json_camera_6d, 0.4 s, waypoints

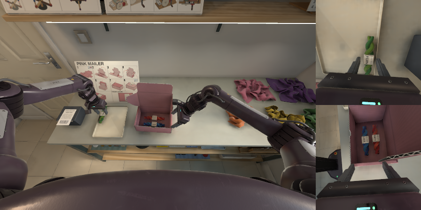R 94 89 699, -46 49 74, 8 -81 58, 84. L -385 52 790, 0 58 81, -100 -2 2, 47. Base. Head 0 54. Camera 1561, 0 -58 -81
{"right": {"position": [0.094, 0.089, 0.699], "rotation": [-0.885, -0.326, -0.332, 0.081, -0.811, 0.580], "gripper": 0.084}, "left": {"position": [-0.385, 0.052, 0.790], "rotation": [-0.033, 0.812, -0.582, -0.999, -0.025, 0.022], "gripper": 0.047}, "base": [0.000, 0.000, 0.000], "head": [0.000, 0.951]}

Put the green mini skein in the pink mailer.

{"right": {"position": [0.095, 0.095, 0.708], "rotation": [-0.892, -0.321, -0.320, 0.085, -0.813, 0.576], "gripper": 0.084}, "left": {"position": [-0.385, 0.056, 0.797], "rotation": [-0.032, 0.813, -0.582, -0.999, -0.025, 0.021], "gripper": 0.047}, "base": [0.000, 0.000, 0.000], "head": [-0.001, 0.950]}
